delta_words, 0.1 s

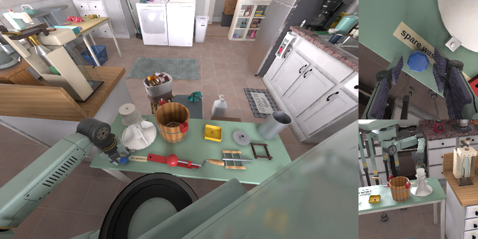R -274 569 214, 0 100 -1, 84 1 55, 49. Base. Camera 1219, 0 78 63, 100 0 0

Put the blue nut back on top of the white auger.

R down 7 tipaway 0 B500500500
